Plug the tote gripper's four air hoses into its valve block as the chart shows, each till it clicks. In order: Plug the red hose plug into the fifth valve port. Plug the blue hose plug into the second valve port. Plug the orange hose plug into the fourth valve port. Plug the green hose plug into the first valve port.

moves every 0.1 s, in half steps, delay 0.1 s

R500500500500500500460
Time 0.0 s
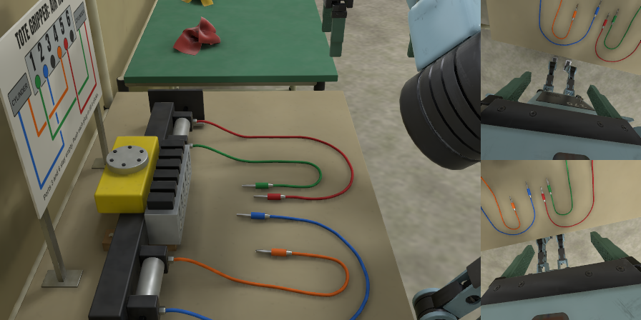C534 R541596485499600500501500600110e564569554 L564582420499600501501499600110e550555350

R490516493500500504460e502496499 L489512501e500502496
R478540486500500509460e502496499 L474528501e504502485
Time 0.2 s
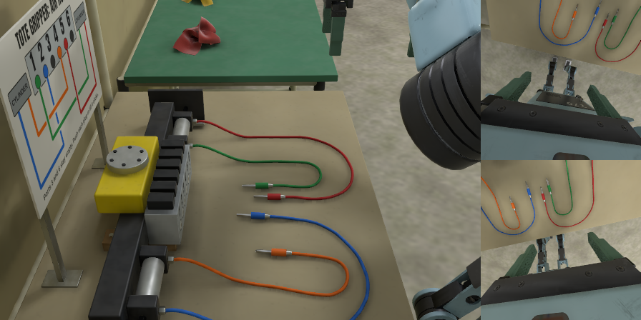C534 R540598484498600500501500600086e564569554 L563583420499600501501499600110e550555350

R466564478500500515460e493510494 L473528499e504502485
R456580472500502520460e483526492 L486512498
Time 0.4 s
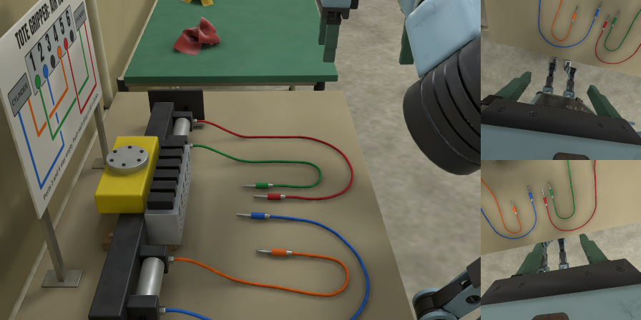C534 R538602483495600500501500600064e564569554 L561586421499600500501500600110e550555349

R454588471501502522471e477536488
R457592473501500522500e476540487
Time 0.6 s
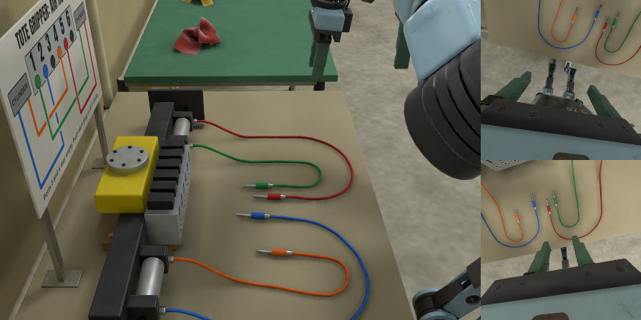C534 R531614479485599501502500600028e561573552 L560586420499600500501500600110e550556348

R460594474499500522500e482542489 Le501498502
R461598476499502522500e481544487
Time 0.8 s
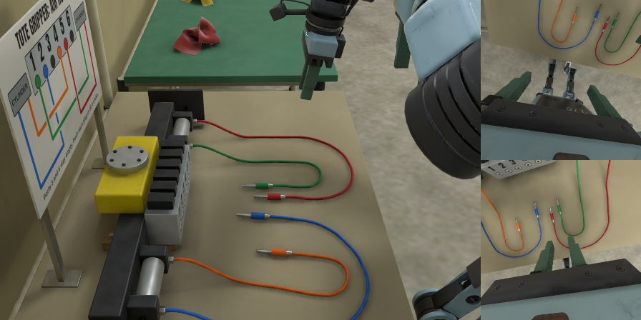C534 R527624476477597501502500600028e558578550 L560586420499600500501500600110e550555348

R464598479500502524500
R467598480500500524500
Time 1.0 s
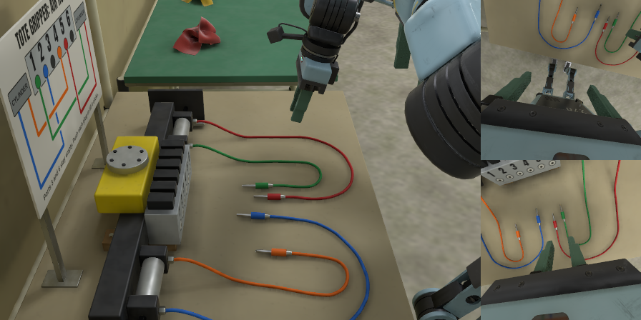C534 R524632474471596501503500600028e557580550 L560586420499600500501500600110e550555348

R470600483499500522500
R473600484499500522500
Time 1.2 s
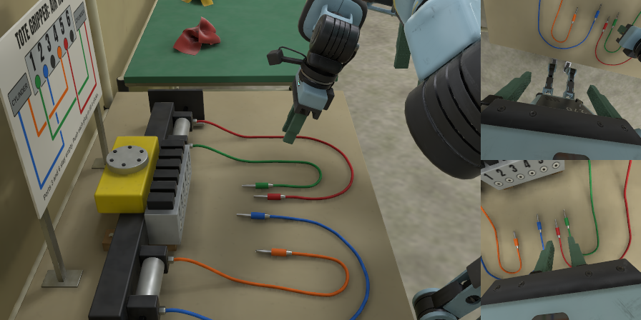C534 R519646471461592501503500600028e554589547 L560586420499600501501499600110e550555348

R476588487500502520500
R482572490501502517500
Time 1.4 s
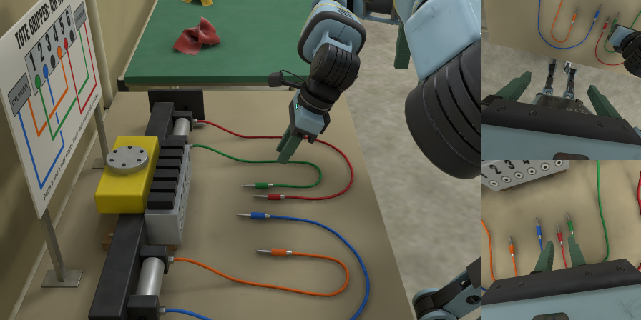C534 R517656470455589502503500600028e553595545 L560586420499600501501499600110e550555348

R491546495501500511500
R497520499
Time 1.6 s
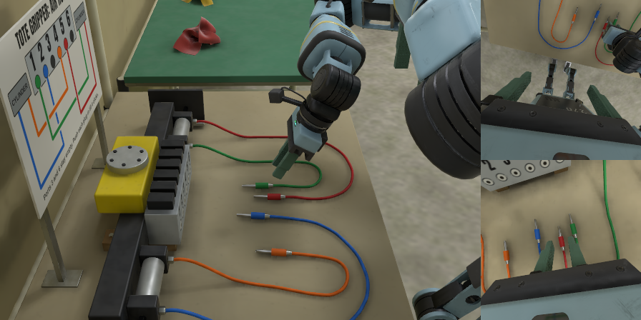C534 R516661469451587502503500600028e552599544 L560586420499600501501499600110e550555348

R498504501499500503500
R500502500
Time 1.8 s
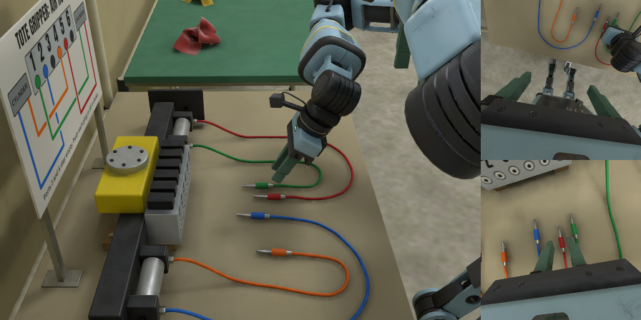C534 R515662469450587502503500600028e553599544 L560586420499600501501499600110e550555348

hold
hold
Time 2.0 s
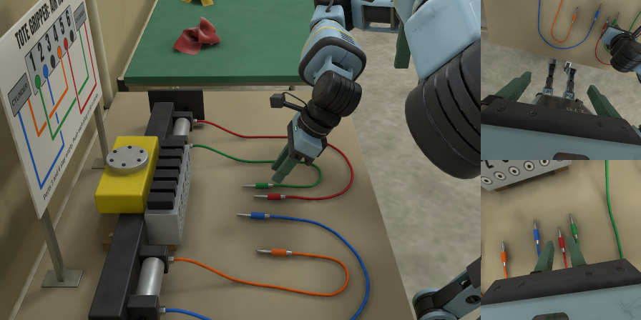C534 R515662469450586502504500600028e553600544 L560586420499600501501499600110e550555348

hold
R498532496
R497564495498500501500e497530488
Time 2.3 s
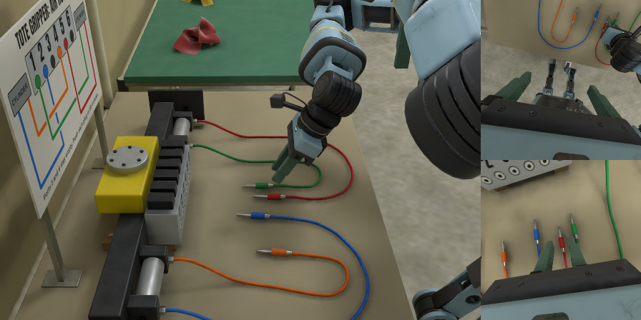C534 R515663469450586502503500600028e553600544 L560586420499600501501499600110e550555348

R498566496
R499546498
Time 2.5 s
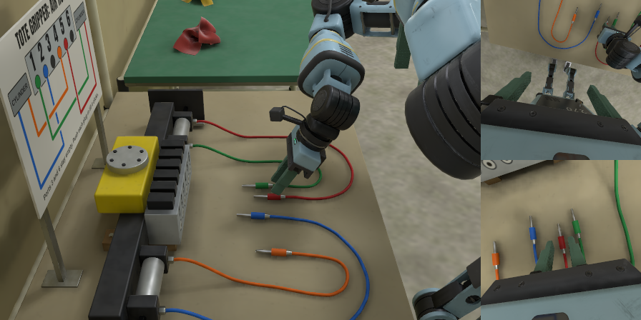C534 R515672468450586501504501600028e552604542 L560586420499600501501499600110e550556348

R500526500
R500512500
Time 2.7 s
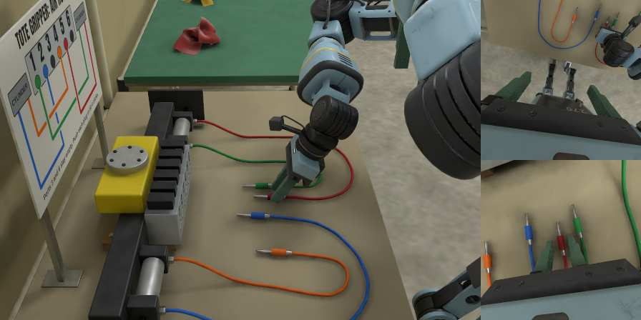C534 R515675468450586501503501600028e552606542 L560586420499600501501499600110e550555348

hold
hold
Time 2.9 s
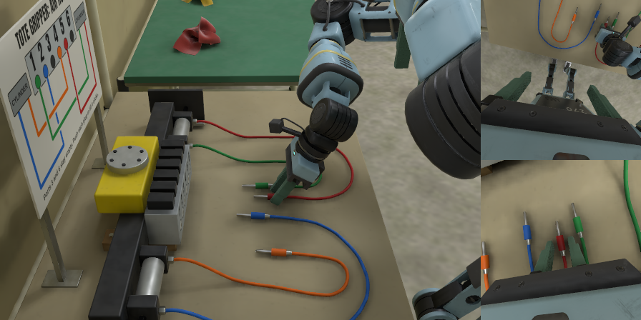C534 R515676468450586501503501600028e552607542 L560586420499600501501499600110e550555348

R500500500500500500472
hold
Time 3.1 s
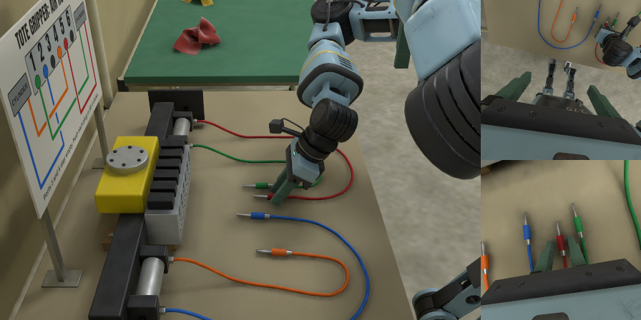C534 R515676468450586501503501600026e552607542 L560586420499600501501499600110e550555348

hold
hold
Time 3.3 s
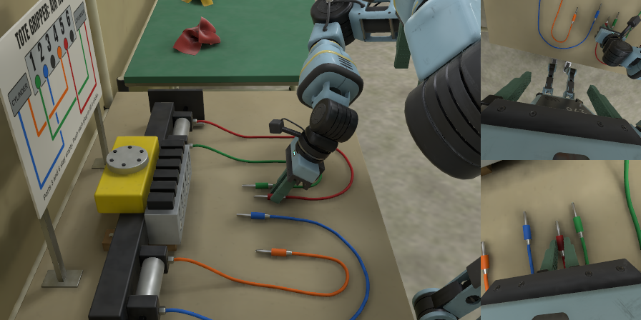C534 R515676468450586501503501600012e552607542 L560586420499600501501499600110e550555348

hold
hold
R489474501
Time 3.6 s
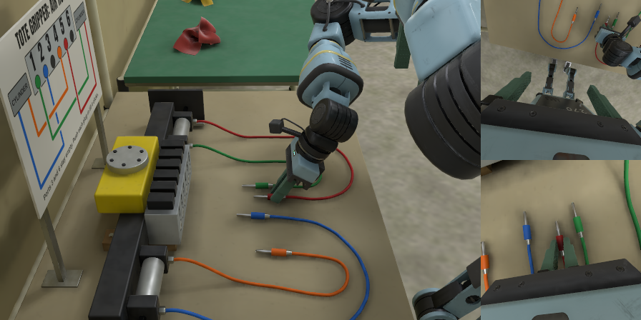C534 R515676468450586501503501600012e552607542 L560586420499600501501499600110e550555348

R475450503
R445448505
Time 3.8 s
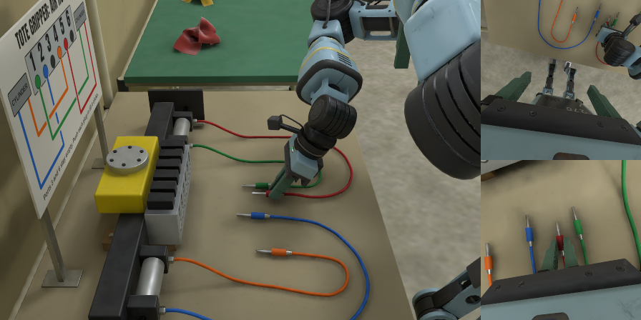C534 R512671469449586501503501600012e552604542 L560586420499600501501499600110e550555348

R417460507500498500500
R402476507500496500500
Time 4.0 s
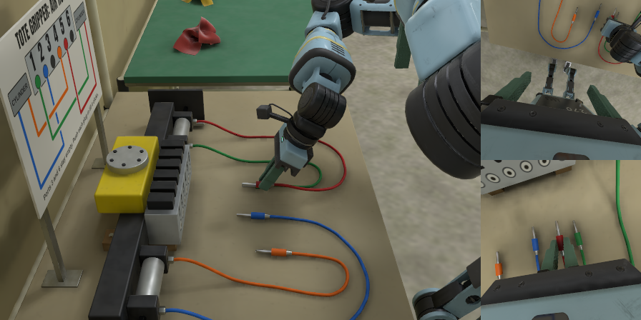C534 R504666469450586501503501600012e551600542 L560586420499600501501499600110e550555348

R401490506
R416500503
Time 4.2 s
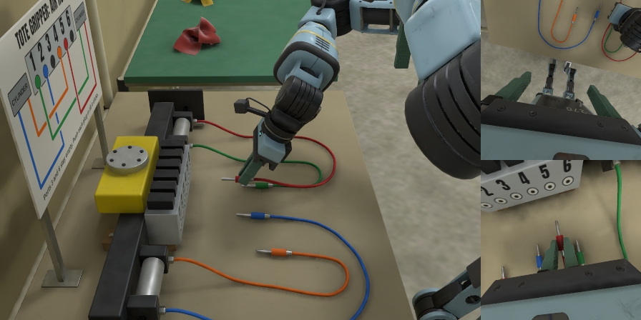C534 R493665470450587500502501600012e550600539 L560586420499600501501500600110e550555348

R437502502
R465502501
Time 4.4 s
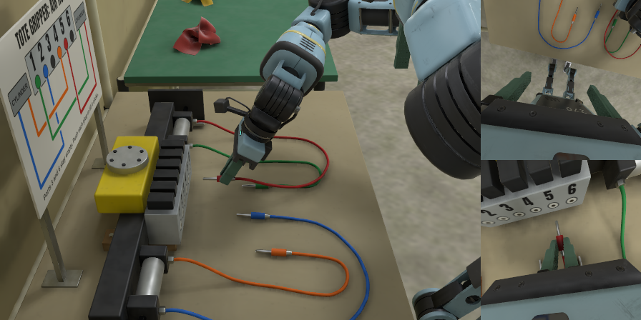C534 R485665470450586500502501600012e549600537 L560586420499600501501499600110e550555348

R487502501500498500500
hold
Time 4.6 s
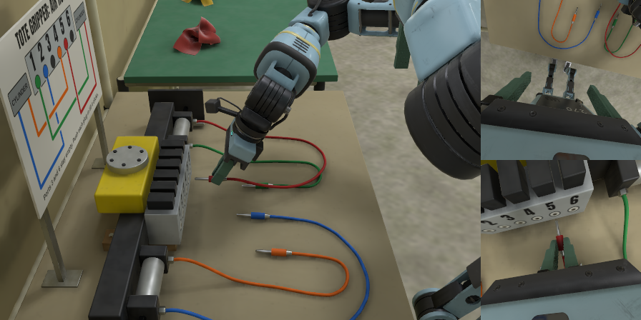C534 R484665470450586500501501600012e548600536 L560586420499600501501499600110e550555348

R500500500
hold
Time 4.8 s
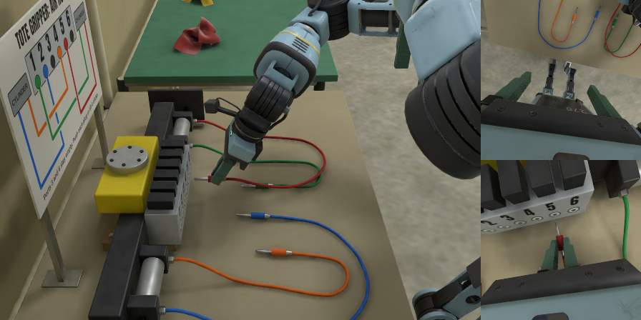C534 R484665470450586500501501600012e548600536 L560586420499600501501499600110e550555348

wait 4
R494500501
R485498500
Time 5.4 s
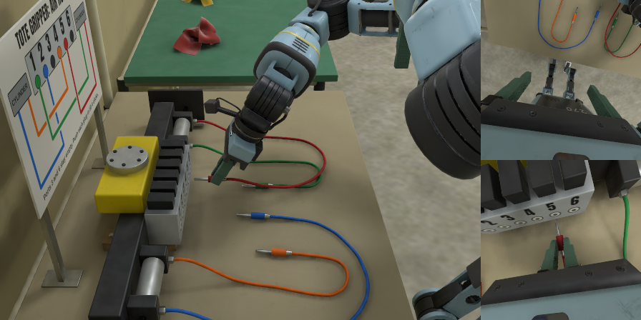C534 R483665471450586500501501600012e548600536 L560586420499600501501499600110e550555348

R478498501
R474500501
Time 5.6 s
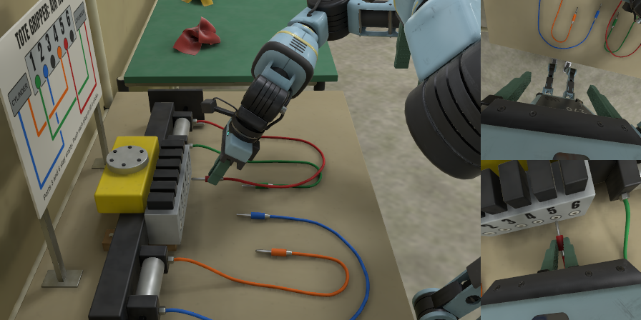C534 R481665470450586500501501600012e548600536 L560586420499600501501499600110e550555348

R471500500
R467500500
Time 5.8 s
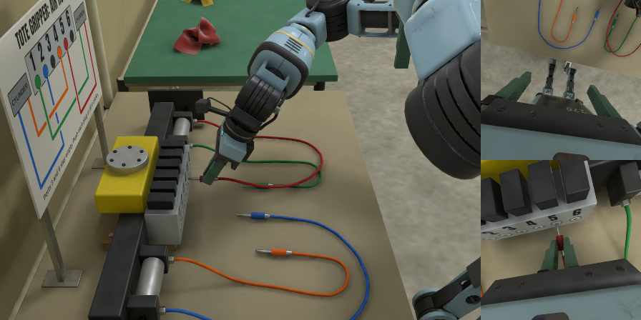C534 R478665471450587500501501600012e547600534 L560586420499600501501499600110e550555348

R465500501
R465500501
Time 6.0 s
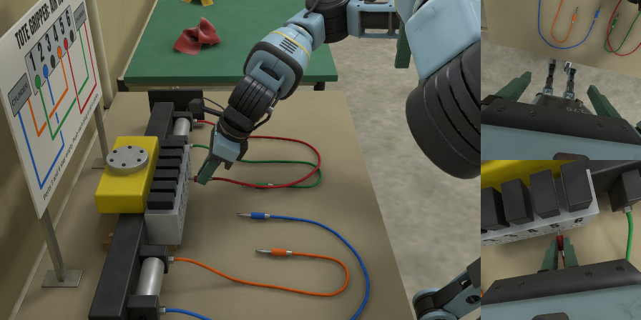C534 R476665471451587500501500600012e546600532 L560586420499600501501499600110e550555348

R465498501
R471500500
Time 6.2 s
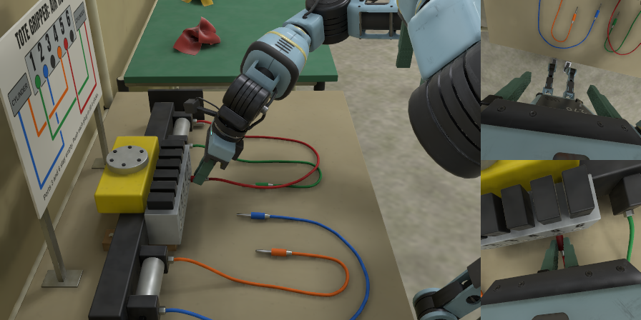C534 R473665471451587500501500600012e546600530 L560586420499600501501499600110e550555348

R480500500
hold
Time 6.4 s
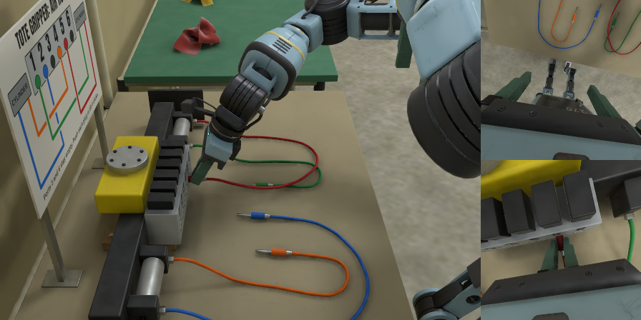C534 R473665471452588500501500600012e546600530 L560586420499600501501500600110e550555348

hold
R492500502
